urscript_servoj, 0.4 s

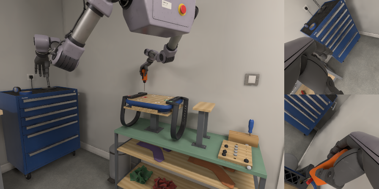R joints 43 17 61 26 -68 -30, 688 -409 1196, 5 -9 -99, 95 31 3, 31, tips 32 25 123, 23 74 126, 5 69 125, -12 63 120, -32 66 109. L joints 24 24 90 24 -77 0, 592 424 1201, 0 0 -100, -100 0 0, 96, tips 15 12 123, 26 -105 124, 5 -106 125, -16 -106 122, -40 -102 103. Torso joints 748. Base. Camera -578 481 1263, 81 -56 -17, -56 -83 2
servoj([0.7540, 0.3021, 1.0602, 0.4555, -1.1921, -0.5151]) # right
rq_move(172) # right
set_thumb([0.032, 0.025, 0.123]) # right
set_index([0.023, 0.074, 0.126]) # right
set_middle([0.005, 0.069, 0.125]) # right
set_ring([-0.012, 0.063, 0.120]) # right
set_little([-0.032, 0.066, 0.109]) # right
servoj([0.4157, 0.4246, 1.5746, 0.4239, -1.3430, 0.0027]) # left
rq_move(0) # left
set_thumb([0.015, 0.012, 0.123]) # left
set_index([0.026, -0.105, 0.124]) # left
set_middle([0.005, -0.106, 0.125]) # left
set_ring([-0.016, -0.106, 0.122]) # left
set_little([-0.040, -0.102, 0.103]) # left
set_torso([0.748])
set_base([0.000, 0.000, 0.0000])

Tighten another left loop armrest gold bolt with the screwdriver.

servoj([0.8253, 0.3474, 1.0243, 0.6324, -1.3174, -0.7645]) # right
rq_move(211) # right
set_thumb([0.026, 0.068, 0.102]) # right
set_index([0.020, 0.044, 0.116]) # right
set_middle([0.004, 0.058, 0.120]) # right
set_ring([-0.012, 0.062, 0.119]) # right
